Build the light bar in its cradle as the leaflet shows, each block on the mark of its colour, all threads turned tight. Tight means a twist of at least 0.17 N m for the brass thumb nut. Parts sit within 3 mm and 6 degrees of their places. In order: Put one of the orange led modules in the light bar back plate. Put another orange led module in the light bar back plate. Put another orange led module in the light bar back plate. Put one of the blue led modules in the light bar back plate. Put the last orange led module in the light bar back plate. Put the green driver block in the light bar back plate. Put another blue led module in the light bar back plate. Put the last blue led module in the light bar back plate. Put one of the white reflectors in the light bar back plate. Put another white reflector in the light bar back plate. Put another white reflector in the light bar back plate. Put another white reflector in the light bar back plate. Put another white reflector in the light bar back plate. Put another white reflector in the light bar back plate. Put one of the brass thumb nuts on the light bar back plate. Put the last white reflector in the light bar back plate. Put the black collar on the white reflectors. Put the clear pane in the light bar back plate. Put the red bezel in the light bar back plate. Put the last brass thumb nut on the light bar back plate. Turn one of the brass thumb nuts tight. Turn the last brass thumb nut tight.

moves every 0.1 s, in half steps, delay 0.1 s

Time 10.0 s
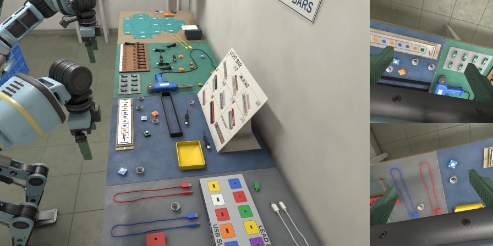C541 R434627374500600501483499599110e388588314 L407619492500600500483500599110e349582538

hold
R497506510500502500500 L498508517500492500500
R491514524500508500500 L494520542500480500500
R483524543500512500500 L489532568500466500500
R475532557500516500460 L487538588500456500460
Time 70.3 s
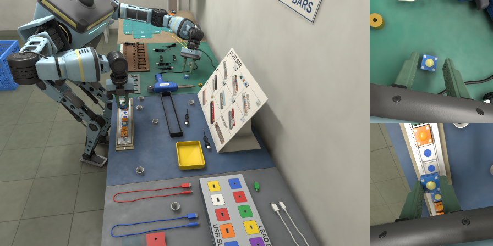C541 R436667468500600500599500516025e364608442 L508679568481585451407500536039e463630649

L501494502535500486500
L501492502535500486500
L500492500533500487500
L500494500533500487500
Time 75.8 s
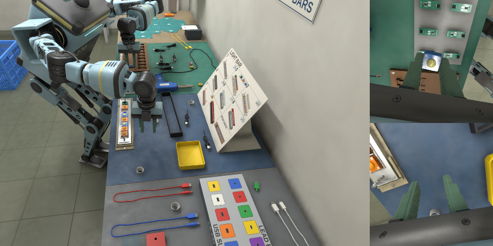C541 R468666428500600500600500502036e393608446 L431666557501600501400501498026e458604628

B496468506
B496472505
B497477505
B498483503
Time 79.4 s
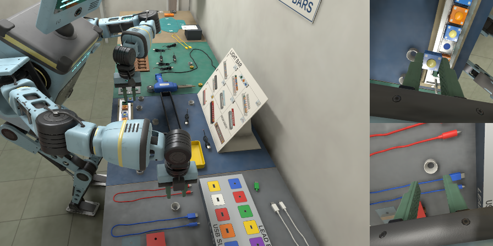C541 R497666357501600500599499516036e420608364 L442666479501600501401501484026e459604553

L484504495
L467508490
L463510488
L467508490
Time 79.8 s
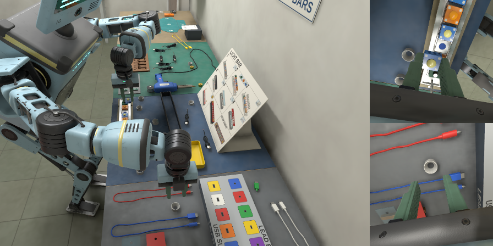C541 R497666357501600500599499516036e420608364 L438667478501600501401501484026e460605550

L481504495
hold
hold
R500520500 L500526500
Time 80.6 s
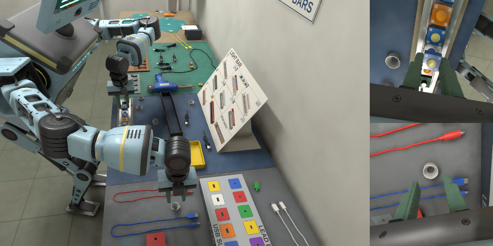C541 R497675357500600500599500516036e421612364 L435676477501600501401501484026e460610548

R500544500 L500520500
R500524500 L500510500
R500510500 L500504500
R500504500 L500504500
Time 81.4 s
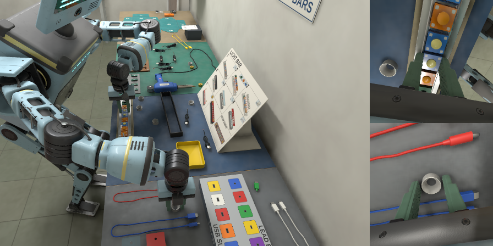C541 R497685357500600500599500516028e421617365 L435681477501600501401501484026e461613547

hold
hold
hold
R502474499 L500482500
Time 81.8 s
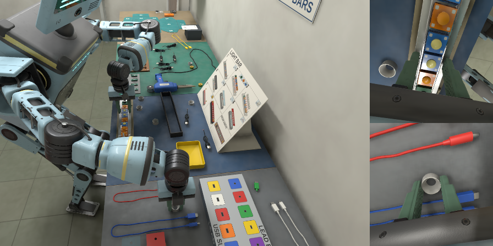C541 R497685357500600500599500516027e421617365 L435682477500600500401500484037e461613548

R498448501 L501464502
R490426513 L507450512e497466515
R477422530 L511446527e495460534
R464442555 L521458547
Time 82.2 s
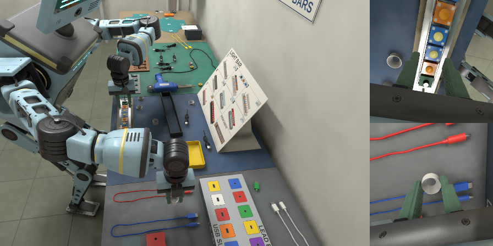C541 R496673359501600500599500516027e419613363 L436674478500600500401500484037e460609549

R450470573 L529476561
R443490581e459482473 L533490570
R441498585e466484478 L533496570
R441500585 L532502571
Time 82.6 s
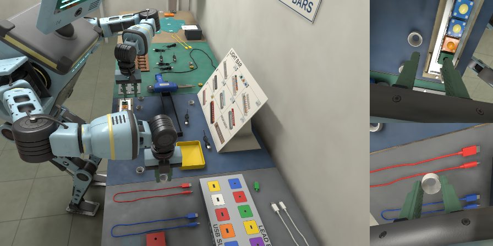C541 R483667377501600499599500516027e409606356 L443669494500600500401500484037e457606569

R441500585 L533504570501500502500
R441504585 L530514565
R443502584 L527522555
R443500584 L517530535
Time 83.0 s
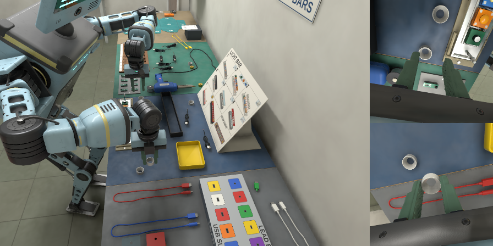C541 R471667395501600499599500516027e406605354 L449671508499600500401499484037e453609584

R441500585e504486505 L505530514
R441500585 L501520502
R443502584
R443500584
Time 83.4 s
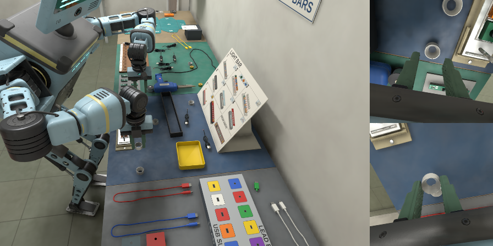C541 R460667411500600500599500516027e407603355 L450676509499600500401499484037e452611586

R443500584
R443500584e533484527
R445500580e537484532
R454500565e535486536
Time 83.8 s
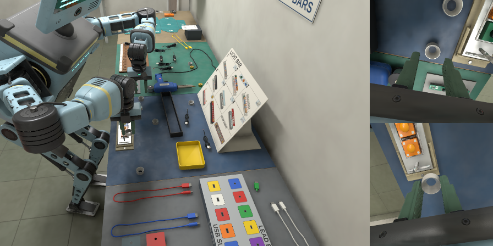C541 R447667429500600500599500516027e413601359 L450676509499600500401499484037e452611586

R466502548 Le500496500
R481500527
hold
hold
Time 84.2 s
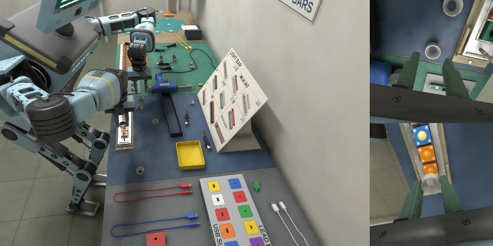C541 R441667438500600500599500516027e419598365 L450676509499600500401499484037e452611585

hold
R501520502 L497522500
R501538502 L496542501
R500542500 L496548501
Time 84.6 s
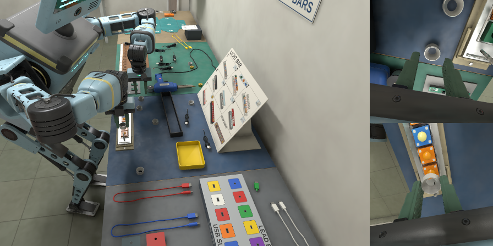C541 R441670438500600500599500516027e419599365 L449679509499600501401499484037e452612585

R500534500 L497540500
R500526500 L500526500
R500518500 L500512500
R500510500 L500504500
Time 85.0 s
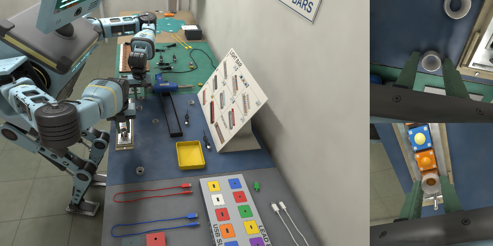C541 R441677438500600500599500516027e421604366 L449686509499600500401499484037e453617585

hold
hold
R500502500500500500511 L500500500500500500487
hold
hold
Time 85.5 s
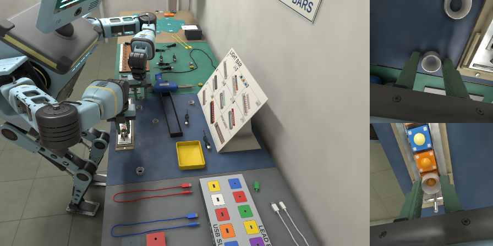C541 R441678438500600500599500516029e421604366 L449686509499600500401499484037e453617585

hold
hold
hold
R502472496 L500482500
R508448487 L499462498
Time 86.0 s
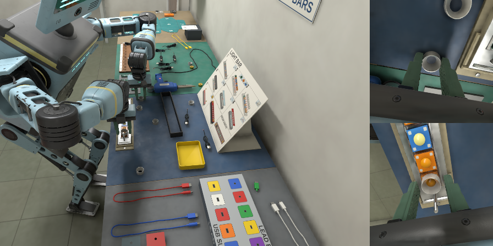C541 R441678438500600500599500516038e421605366 L449686509499600500401499484027e453617585

R522450456 L496442495e499460496
R536466425 L493434488
R545482408 L483438468
R549494402e449510463 L470454450
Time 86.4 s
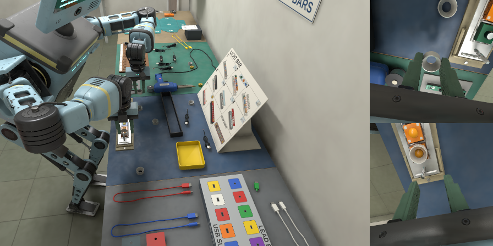C541 R447668427500600500599500516038e413601360 L448673507500600500401500484027e453610584

R549500402e453506468 L461474439
R549500405 L458490434
R549506405 L458496434
R544514409 L461500439
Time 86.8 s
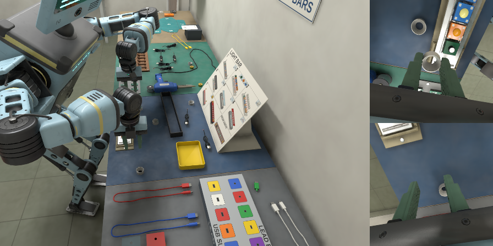C541 R458668406500600500599500516038e403604352 L439668494500600501401500484027e457606570

R530528437 L470500450
R516538468 L479500466e504492459
R507528490 L489500483
R502510499 L496500495
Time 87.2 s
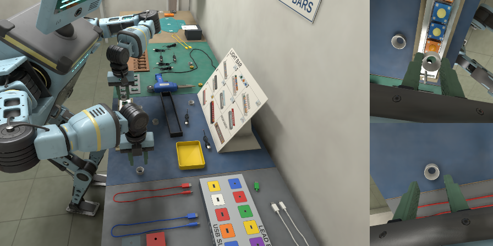C541 R463674394500600500599500516038e400608350 L434668484500600501401500484027e459605557

hold
hold
R500522500 L500518500
R500542500e507508502 L500536500
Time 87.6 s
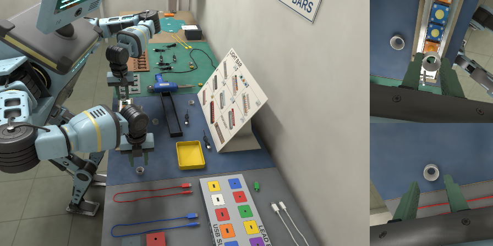C541 R463675394500600500599500516038e400608350 L433669484500600500401500484027e459605556

R500548500 L500542500
R501540502 L500536500
R498526501 L500526500
R500512500 L500516500
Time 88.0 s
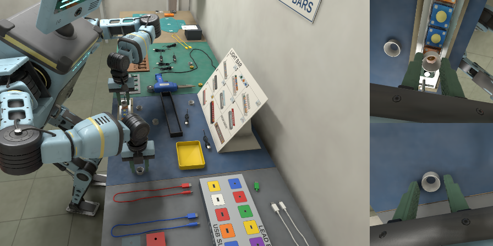C541 R463684394500600500599500516038e402611351 L433677484499600500401499484027e460609555

R500504500 L500510500
hold
L501502502
R500500500500500500485 L501500502500500500511
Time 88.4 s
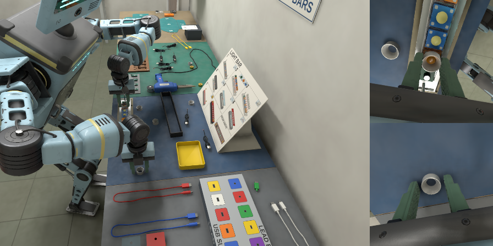C541 R463685394500600500599500516038e402611351 L433679484499600500401500484027e460611555

L500500500
hold
hold
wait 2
R500482500 L506474501
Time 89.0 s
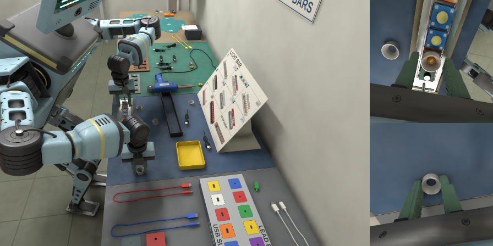C541 R463685394500600500599500516027e402611351 L433679484499600500401500484038e460611555

R500460500 L514450502
R499440506 L546450510
R492434513 L577466519
R485440534e501472504 L598482526
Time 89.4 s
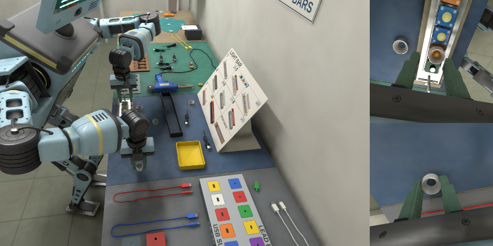C541 R463678394500600500599500516027e401609350 L438671485500600500401500484038e459607558

R477454553e509474508 L601496527
R471474567e517478512 L603502527
R467492573 L603502527
R467498575 L602500525
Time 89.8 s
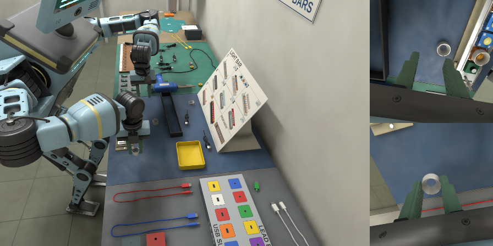C541 R459668404500600500599500516027e402604352 L459669491499600500401499484038e458608567

R466500574 L602500525e499502506
R466500574 L602500525
R466500574e539486531 L602498525500502497500
R467500575e541482534 L602498525
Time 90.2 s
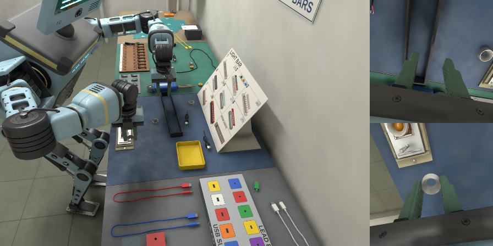C541 R451667421500600500599500516027e409603357 L482669497499600501401499484038e458609569

R467500575e544482542 L602502525
R467502573 L599508525
R471500567 L593514523
R476500554 L565528513
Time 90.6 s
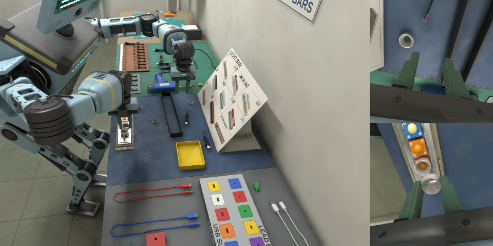C541 R444668437500600500599500516027e419599365 L504669503499600501401499485038e459611564

R482500539 L534538505
R490500520 L510528500
hold
R500500500
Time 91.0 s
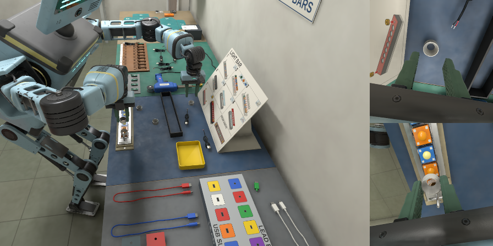C541 R440668446500600500599500516027e425598372 L513676505499600501401500485038e460615560

L500500500
R500504500 L502504499
R500518500 L502522496
R500534500 L504542495
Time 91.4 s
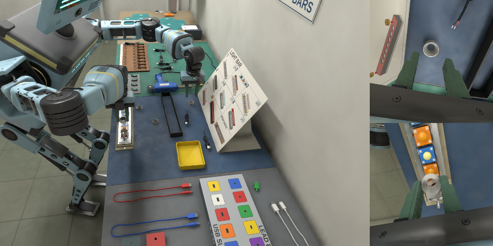C541 R440668446500600500599500516027e425599372 L513676505500600501401500485038e460616559

R502540499 L502548496
R502536499e506512501 L500540497
R500526500 L500526500
R500518500 L500512500
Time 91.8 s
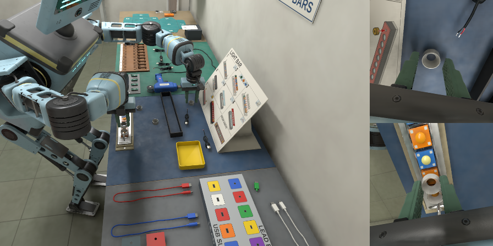C541 R440675446500600500599500516027e426602372 L513685504500600501401500485038e460620558

R500510500 L500504500500498500500
R500504500
hold
R500502500500500500511 L500500500500500500486
